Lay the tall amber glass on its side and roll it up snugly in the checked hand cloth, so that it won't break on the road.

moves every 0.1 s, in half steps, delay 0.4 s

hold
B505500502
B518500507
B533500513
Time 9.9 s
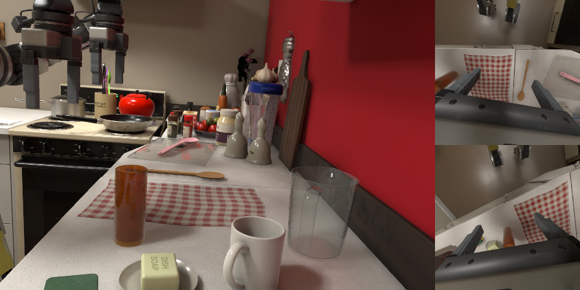C512 R427524417500600500518500598110e388480357 L433516480500600500518500598110e410474548

B542501516
B539501515
B527500510
hold
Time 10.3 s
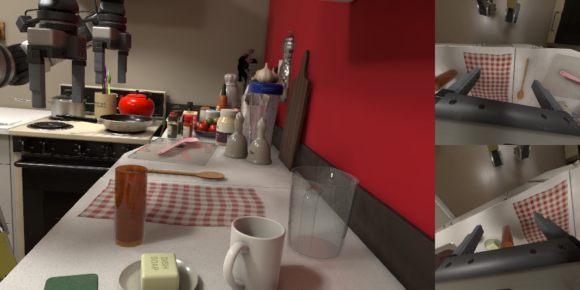C512 R431524418500600500517500599110e392480357 L436515481501600500517500599110e412474548

hold
hold
hold
hold
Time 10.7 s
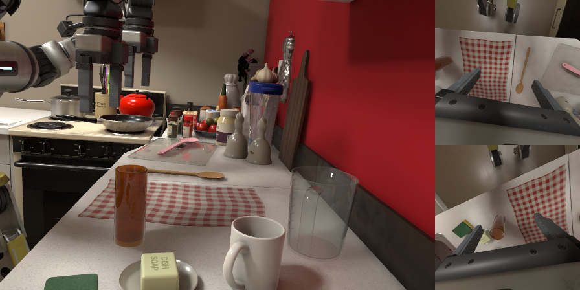C512 R448524419500600500513500599110e412480357 L451516482500600500513500599110e424474548

hold
hold
R502506498499502496500 L498512502497490504495
R507514495496506489500 L495526503495478505487
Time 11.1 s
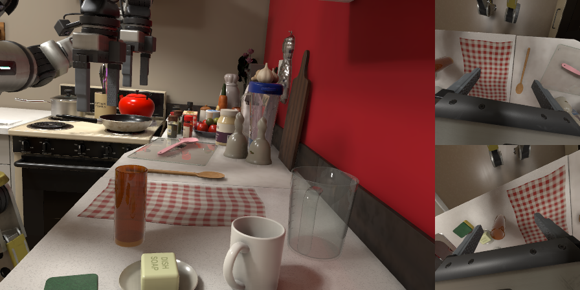C512 R447524419500600500513500599110e412480357 L450516482500600500513500599110e424474548

R508520493493510484500 L491538504492468509500
R510522492492512480500 L489546506492460511489
R512528490492512478500 L488556508489452512500
R513532488491514476500 L488562508489446514487e487528534
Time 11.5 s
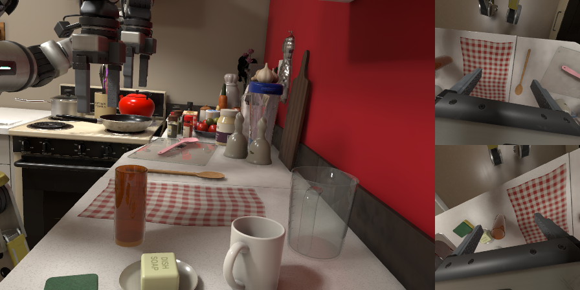C512 R447525418502600499515500599110e412480357 L450518482499600499508501600097e424474549

R513534488490516471500 L486566507487440514500e482530535
R515534487488516469497 L486568507487438516488e480536539
R515534487488518469500 L486572507487436516500e477542540
R515534487488518469500 L488574508487436516487e473542541
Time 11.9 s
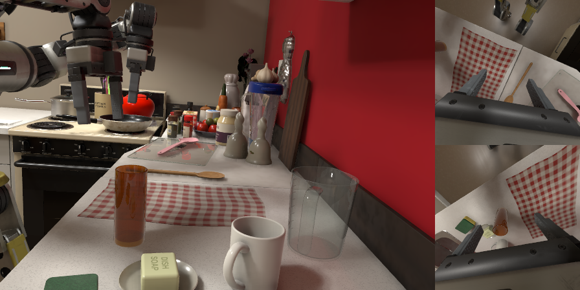C512 R450531416517598493524503597110e411480355 L447528484492599490476508597074e423480554

R513534486488518471500 L488572508485436515500e470544539
R513534486488516471500 L488570508485436515489e468542534
R513532486488516471500 L490566508487440516500
R511528488489516473500 L492562509489444514492
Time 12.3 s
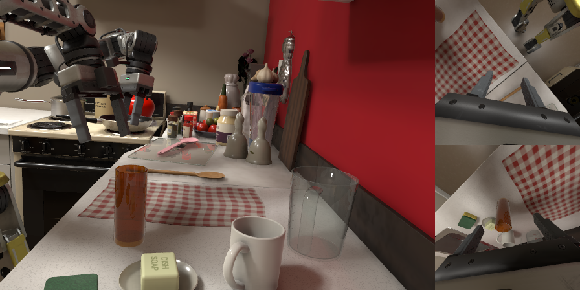C512 R453538414537591480537505593107e411480356 L444544485489596476434511574049e419487562

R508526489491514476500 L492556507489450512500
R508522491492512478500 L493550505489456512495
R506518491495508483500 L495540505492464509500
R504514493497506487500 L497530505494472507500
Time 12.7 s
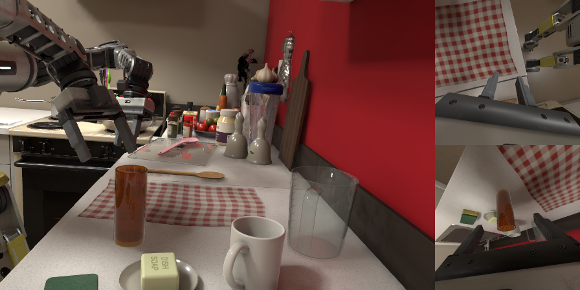C512 R456545411552579467549504587107e414480360 L442559487493592461407507535029e412496570

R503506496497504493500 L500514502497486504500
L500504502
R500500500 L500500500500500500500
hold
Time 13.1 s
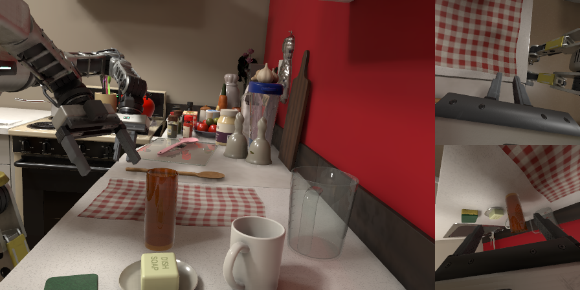C512 R457550409560568459556500583107e419482365 L441569488499589454400501505024e407503574

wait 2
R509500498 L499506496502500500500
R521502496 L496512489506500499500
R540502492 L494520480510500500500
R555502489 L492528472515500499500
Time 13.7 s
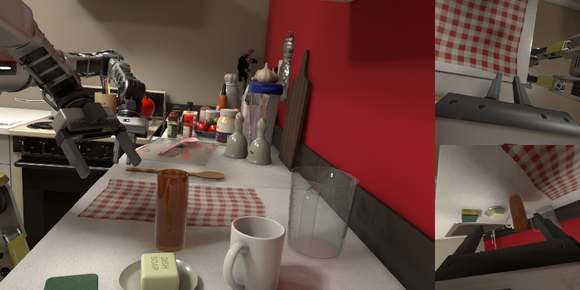C512 R457550408561567458557500582107e420483366 L441570488500588453400500501024e406504575

R566504487 L490532469515500499500e555500462
R570506486500500500491 L490532471512500500500e551502462
R565516483 L493528482508500500500
R555528479500500500488 L498522491
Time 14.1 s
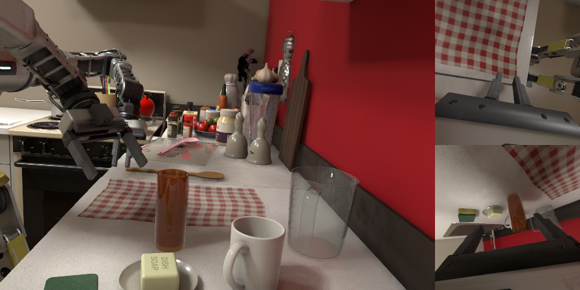C512 R462550408561567457557500582107e420484366 L440572486500590457400500500024e410503572

R548538473 L500516498502500500500
R545542472500500500487 L500512502
R538542473 L500514502
R531534480500498498494
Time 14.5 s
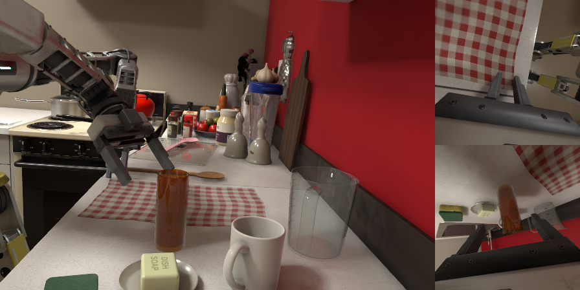C512 R476552404561567457558500582098e421486366 L438579480500594465400500501024e421502565

R519520488
R512512492500500500479
hold
R502506498
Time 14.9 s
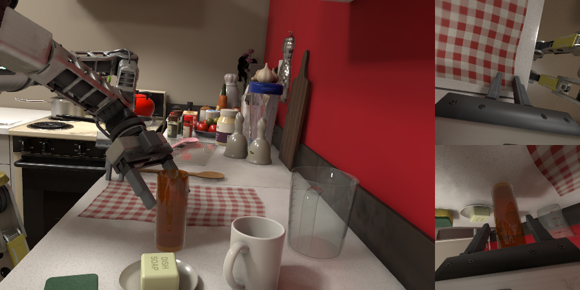C512 R486561399560567457558500581076e422492365 L438580480500594466400500501024e421503564

hold
R502506498500500500492
hold
hold
